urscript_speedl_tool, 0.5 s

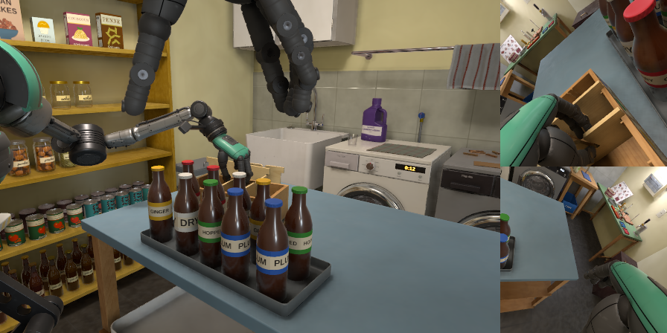R -27 13 261, 0 100 0, 97 0 25, 96, tips 15 -12 123, 21 106 124, 4 106 125, -13 107 122, -28 104 102. L -41 275 885, 5 100 5, -88 2 48, 16, tips 15 -31 124, 24 -62 125, 6 -63 125, -10 -41 61, -22 -39 57. Base. Camera 368, 0 25 97, 100 -1 0

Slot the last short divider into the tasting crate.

speedl(in_tool([0.000, 0.000, 0.000, 0.00, 0.00, 0.00]), a=5) # right
rq_move(0) # right
set_thumb([0.000, 0.000, 0.000]) # right
set_index([0.000, 0.000, 0.000]) # right
set_middle([0.000, 0.000, 0.000]) # right
set_ring([0.000, 0.000, 0.000]) # right
set_little([0.000, 0.000, 0.000]) # right
speedl(in_tool([-0.004, -0.001, -0.070, 0.00, 0.00, 0.00]), a=5) # left
rq_move(212) # left
set_thumb([0.000, 0.000, 0.000]) # left
set_index([0.000, 0.000, 0.000]) # left
set_middle([0.000, 0.000, 0.000]) # left
set_ring([0.000, 0.000, 0.000]) # left
set_little([-0.001, 0.000, 0.002]) # left
set_base([0.000, 0.000, 0.000])
